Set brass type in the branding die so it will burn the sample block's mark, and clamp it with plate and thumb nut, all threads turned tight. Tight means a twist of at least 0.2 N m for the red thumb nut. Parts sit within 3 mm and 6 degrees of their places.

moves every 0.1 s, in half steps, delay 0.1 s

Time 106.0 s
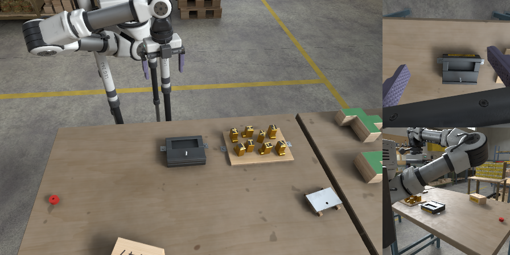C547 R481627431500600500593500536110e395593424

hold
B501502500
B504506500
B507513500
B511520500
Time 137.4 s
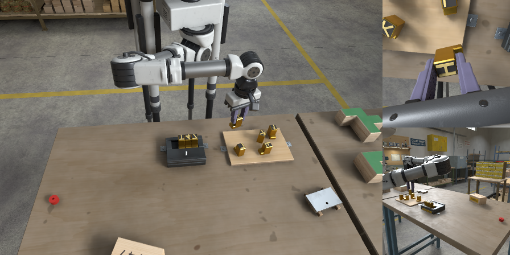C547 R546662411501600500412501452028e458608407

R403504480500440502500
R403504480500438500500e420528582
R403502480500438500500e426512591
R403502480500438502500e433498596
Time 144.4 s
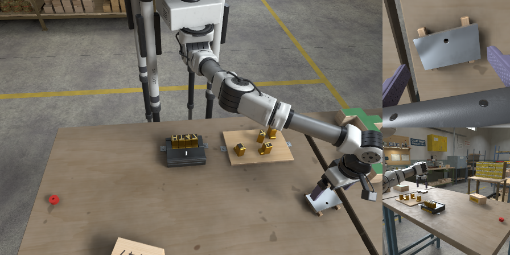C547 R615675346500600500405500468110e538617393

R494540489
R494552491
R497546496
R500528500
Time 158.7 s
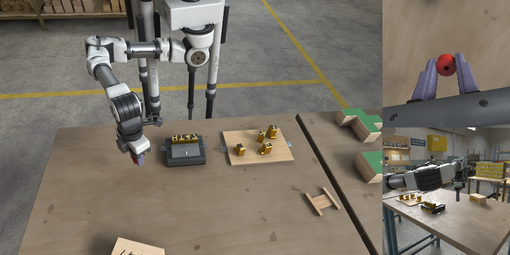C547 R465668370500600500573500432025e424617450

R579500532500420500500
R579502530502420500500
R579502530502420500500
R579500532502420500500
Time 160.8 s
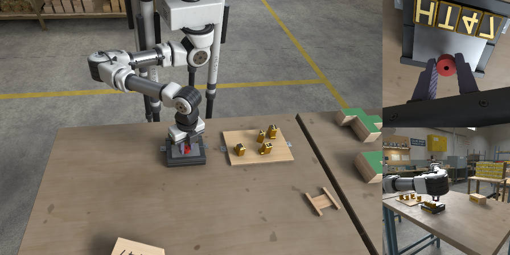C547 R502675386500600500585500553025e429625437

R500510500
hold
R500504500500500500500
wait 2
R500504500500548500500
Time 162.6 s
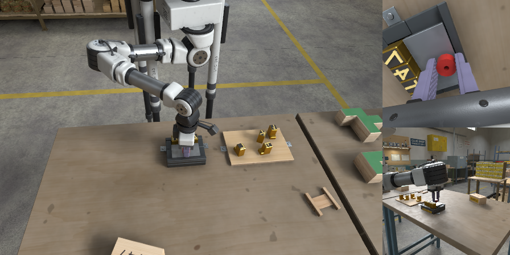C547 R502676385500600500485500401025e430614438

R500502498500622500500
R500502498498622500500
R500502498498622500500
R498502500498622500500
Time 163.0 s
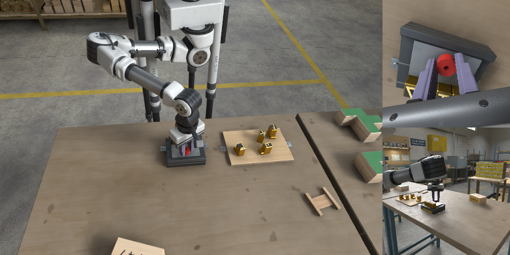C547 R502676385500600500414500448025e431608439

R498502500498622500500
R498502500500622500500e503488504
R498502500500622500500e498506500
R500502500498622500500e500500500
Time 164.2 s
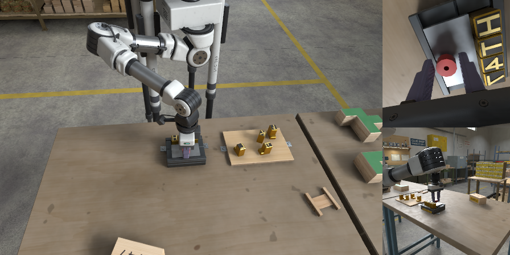C547 R502677386500600500497500600033e432602441

R500500500
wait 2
R502498500500452500500
R502498500500402500500
R502498500500380500500e489538496
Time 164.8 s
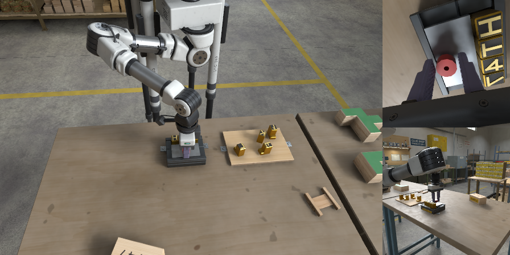C547 R502676386500600500485500599033e432602440

R500500500500378500500
R500500500500378500500
R500500500500378500500
R500500500500378500500
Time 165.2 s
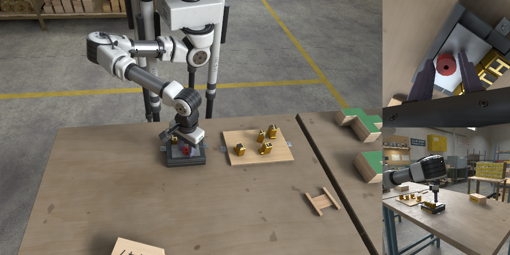C547 R502676385500600500415500552033e430609440

R500500500500378502500
R500500500500378502500
R500500500500378500500e495532497
R500502500500378500500
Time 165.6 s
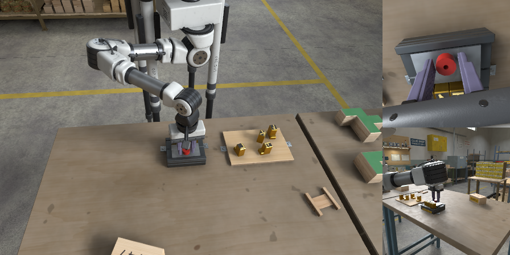C547 R502676385500600500405500469033e429614439

R500502500500378500500
R500500500500378500500
R500500500500378500500
R500500500500378500500
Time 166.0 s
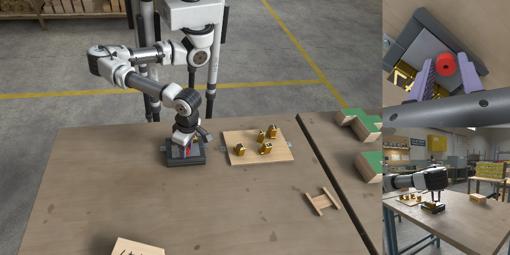C547 R502676385500600500463500407033e429620438

R500500500500376502500
R500500500500376502500
R500500500500378500500
R500500500502378500500e499526496
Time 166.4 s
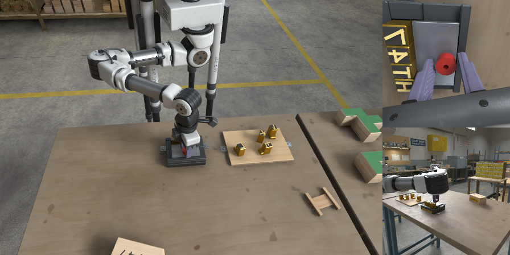C547 R502676385500600500548500412033e429624437

R500500500500378500500
R500500500500378502500
R500502502500378502500
R500500500500378500500
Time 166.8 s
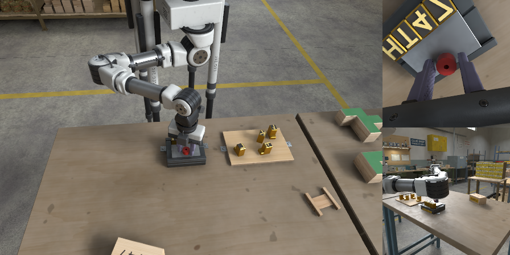C547 R502676385500600500598500480033e429628437

R500500500500386500467
R500500500500426500500
R500500500
hold
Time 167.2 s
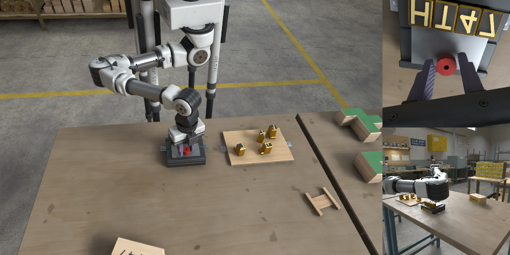C547 R502676385500600500587500549033e429630437

R500500500500500500500
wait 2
R500500500500548500500
R500500500500598500500e500496500
R500500500500620500500
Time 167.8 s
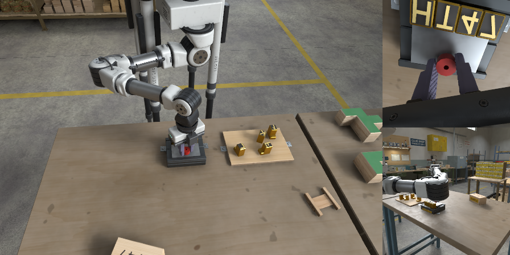C547 R502676386500600500590500544025e429630437

R500500500500622500500
R500500500500622500500
R500500500500622500500
R500500500500622500500
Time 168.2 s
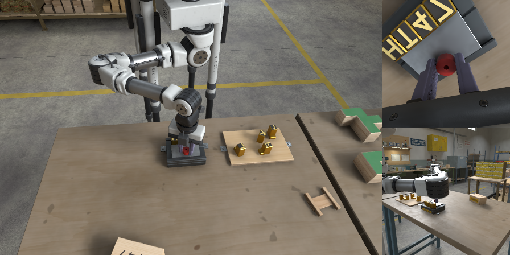C547 R502676386500600500592500460025e429627437

R500500500500624500500
R500500500500624500500
R500500500500622500500
R498500500498622500500
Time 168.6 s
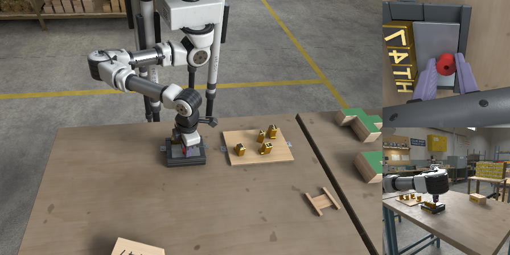C547 R502676386500600500527500404025e429623437

R498500500498622500500e501484504
R500500500498622500500
R500500500498622500500
R500500500498622500500
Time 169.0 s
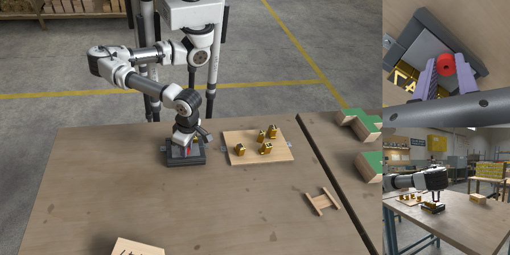C547 R502676385500600500454500411025e429619438

R500500500498622500500
R500500500498622500500
R500500500498622500500
R500500500498622500500e505478503
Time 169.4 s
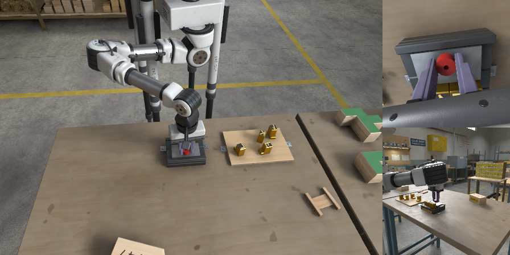C547 R502677385500600500401500489025e429614439

R500500500498622500500
R500500500500622500500
R500500500500624500500
R500500500500624500500
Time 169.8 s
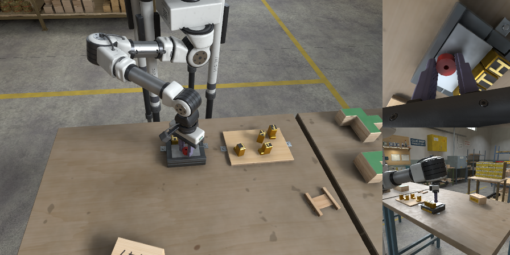C547 R502677385500600500428500569025e430609440

R500500500500614500510
R500500500500574500508
hold
hold
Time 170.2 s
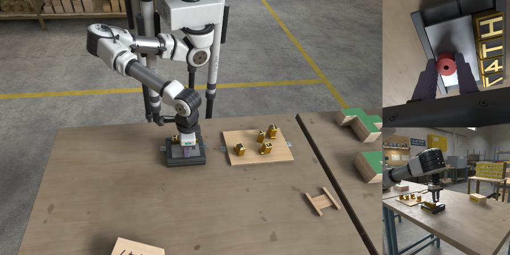C547 R502677386500600500494500600031e432602440

hold
hold
hold
hold
R500500500500452500500e495520497
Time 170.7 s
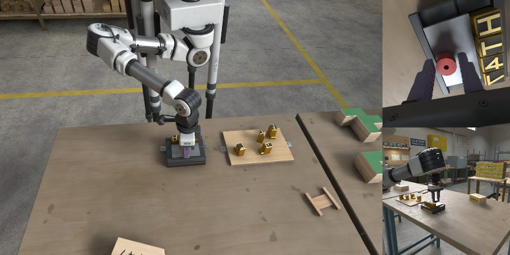C547 R502677386500600500496500600033e432602440

R500500500500404500500
R500500500500380500500
R500500500500378502500
R500500500500378500500
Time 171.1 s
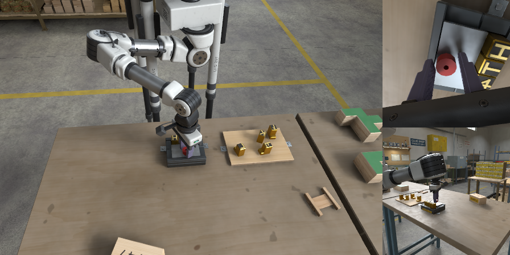C547 R502677386500600500436500577033e431607440

R500500500500378500500
R500500500500378500500
R500502500500378500500e495532495
R500500500500378500500
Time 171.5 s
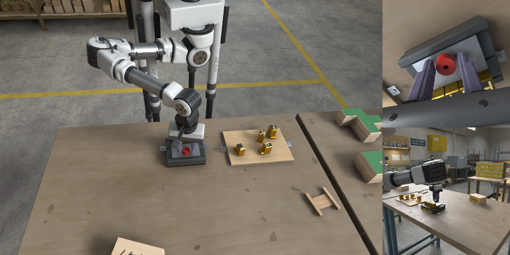C547 R502676386500600500401500512033e430613439

R500500500500378500500
R500500500500378500500
R500502500500378500500
R500500500500378500500
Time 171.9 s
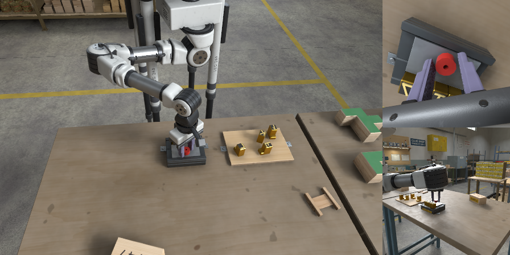C547 R502677385500600500427500432033e429618438

R500500500500378500500e499526496
R500500500500378500500
R500500500500378500500
R500500500500376500500
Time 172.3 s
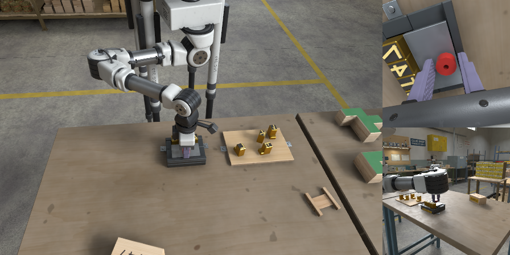C547 R502677385500600500516500401033e428623438

R500500500500376502500
R500500500500378502500
R500500500500378500500
R500500500500378500500
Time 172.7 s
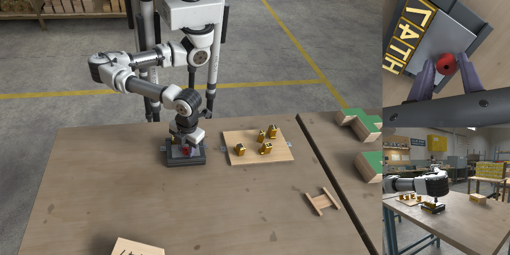C547 R502676385500600500586500449033e429626437

R500500500500378500500e500522498
R500500500500378500500
R500502500500386500467
R500502500500426502500
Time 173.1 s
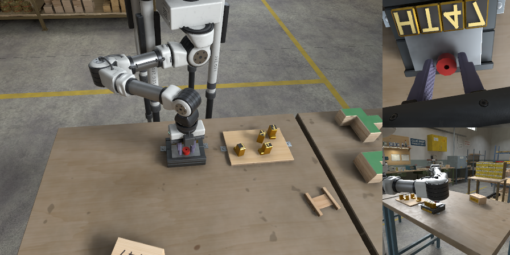C547 R502676385500600500597500523033e429630437

hold
R500498500500496500500
hold
R500500500500500500500
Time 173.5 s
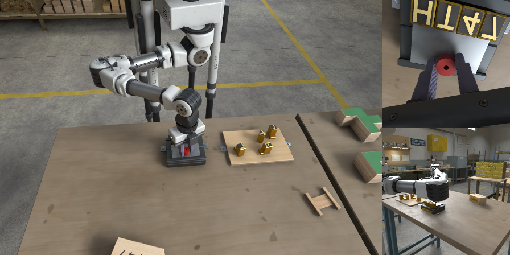C547 R502677385500600500585500553026e429631436

hold
hold
R500500500500548500500
R500500500500598500500
R500500500500620500500
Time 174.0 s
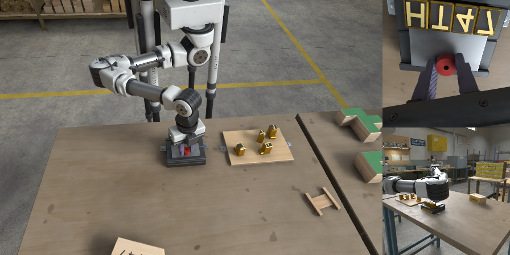C547 R502677385500600500594500534025e429630436

R500500500500622500500
R500500500500622500500
R500500500500622500500e497488505
R500500500498622500500
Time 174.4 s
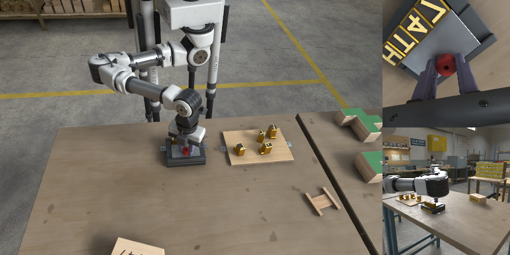C547 R502677385500600500587500450025e429627437

R500500500498622500500
R500500500498622500500
R500500500498622500500e497490505
R500500500498622500500
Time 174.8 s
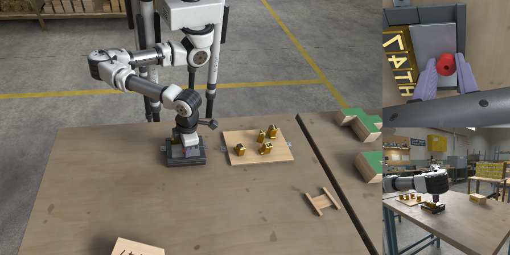C547 R502677385500600501517501402025e429623437

R500500500498624500500
R500500500498624500500
R500500500498622500500
R500500500498622500500
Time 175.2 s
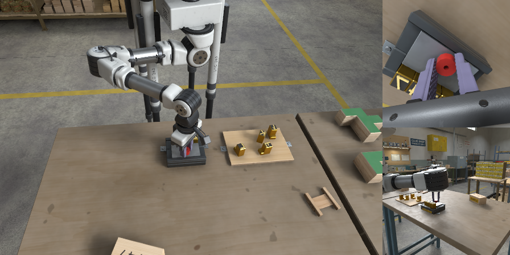C547 R502677385500600501435501424025e429620438

R500500500498622500500
R500500500498622500500
R500500500498622500500
R500500500500622500500
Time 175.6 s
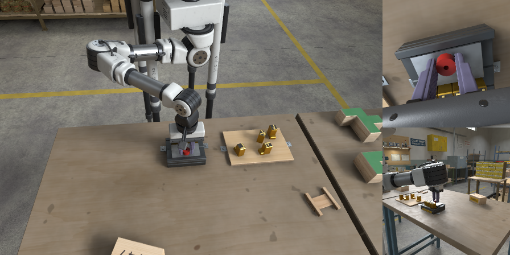C547 R502677386500600500401501489025e429615439

R500500500500622500500
R500500500500622500500e505476503
R500500500500622500500
R500500500500624500500
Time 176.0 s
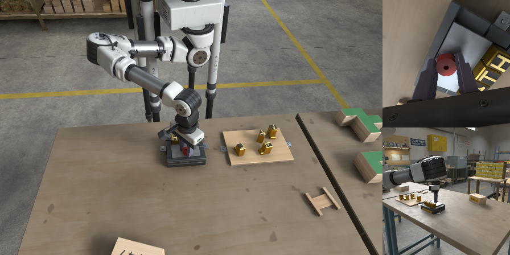C547 R502677386500600500436500576025e430609439

R500500500500616500510
R500500500500574500508
hold
R500500500500504500500
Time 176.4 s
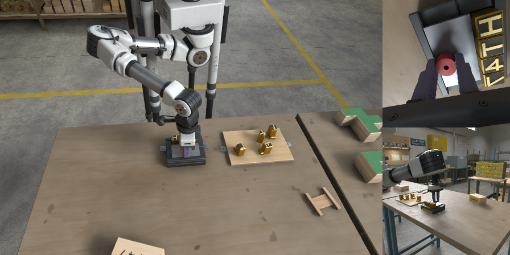C547 R502677386500600500496500600025e432604440

hold
hold
R500498500500500500500
hold
hold
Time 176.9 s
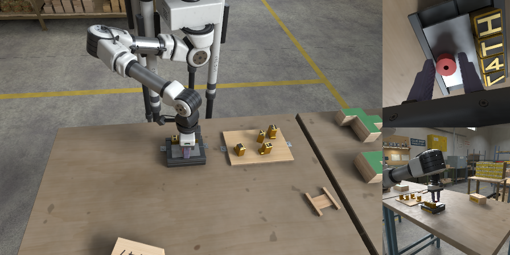C547 R502677386500600500496500600033e432603440

hold
R500502500500452500500
R500502500500404500500
R500500500500380500500e491538496
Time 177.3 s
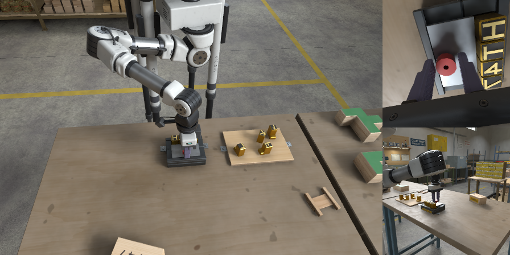C547 R502677386500600500485500599033e431604440

R500500500500378500500
R500500500500378500500
R500500500500378502500
R500500500500378502500
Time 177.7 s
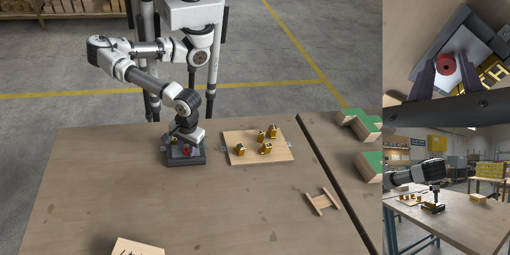C547 R502677386500600500410500543033e430611439

R500500500500378500500
R500500500500378500500
R500500500500378500500
R500500500500376500500e497528496
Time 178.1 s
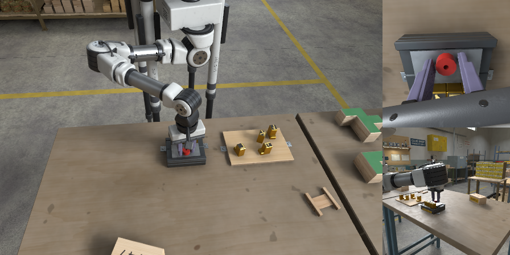C547 R502677386500600500409500459033e429616439

R500502500500376500500
R500500500500378500500
R500500500500378500500
R500500500500378500500
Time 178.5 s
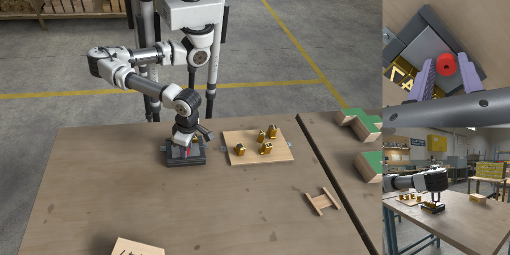C547 R502677386500600500473500404033e429621438

R500502500500378502500
R500500500500378502500e501524494
R500500500500378500500
R500500500502378500500
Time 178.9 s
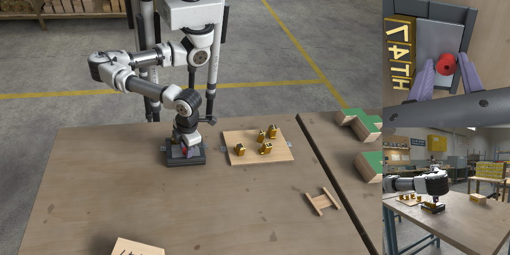C547 R502677386500600500557500418033e429625437

R500500500500378500500
R500500500500378500500
R500500500500378500500
R500500500500378502500
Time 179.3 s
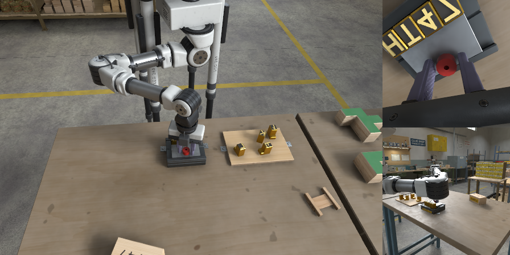C547 R502677386500600500600500490033e428629437

R500500500500386502467
R500500500500426500500
R500500500500470500500
hold
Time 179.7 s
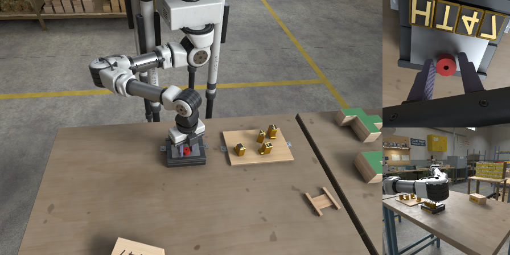C547 R502677385500600500585500553033e429630437

hold
hold
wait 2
R500500500500548500500
R500500500500598500500e500496500
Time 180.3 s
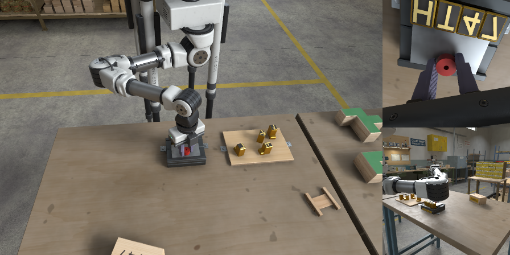C547 R502677386500600500586500551025e429630437

R500500500500620500500
R500500500500622500500
R500500500500622500500
R500500500500622500500
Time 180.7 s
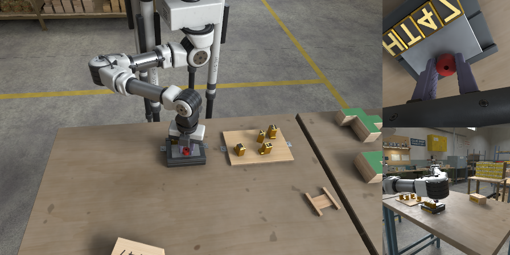C547 R502677386500600500595500470025e429629437

R500500500500622500500
R500500500500622500500
R500500500498622500500e497490505
R500500500498624500500
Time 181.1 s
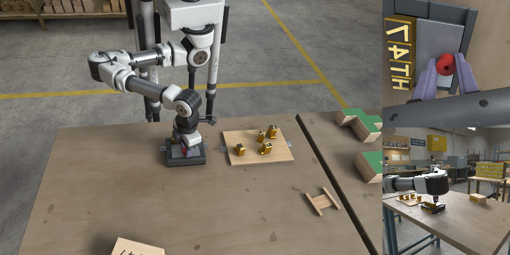C547 R502677386500600500538500408025e429625437

R500500500498624500500
R498500500498622500500
R498500500498622500500
R498500500498622500500
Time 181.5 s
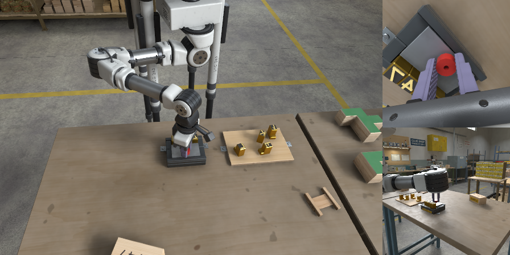C547 R502677385500600501454501411025e429622438

R500500500498622500500
R500500500498622500500
R500500500500622500500
R500500500500622500500
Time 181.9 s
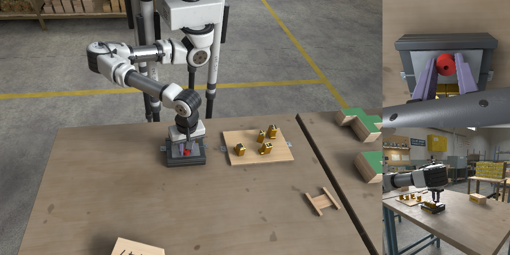C547 R502677385500600500405501468025e429617438

R500500500500622500500e503478504
R500500500500622500500
R500500500500622500500
R500500500500624500500
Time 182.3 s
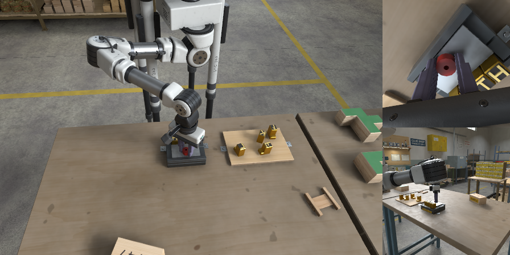C547 R502677385500600500421500561025e430612439

R500500500500624500500e507472503
R500500500500614500510
R500500500500574500508
hold
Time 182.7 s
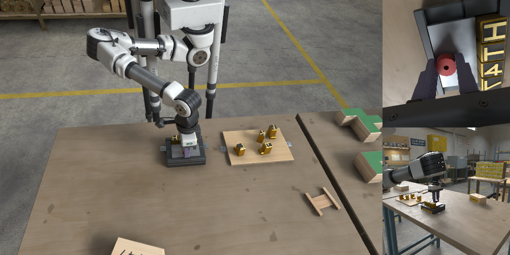C547 R502677386500600500491500600025e431606440

hold
hold
hold
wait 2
R500500500500454500500
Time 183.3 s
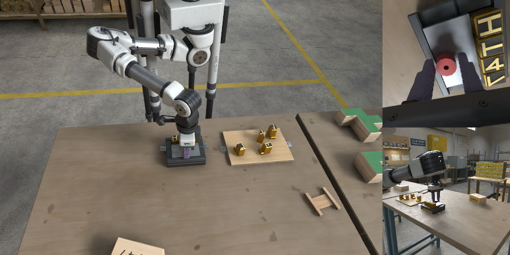C547 R502677386500600500496500600033e431605440

R500500500500406500500
R500500500500382500500
R500502500500380500500e493534495
R500500500500380502500
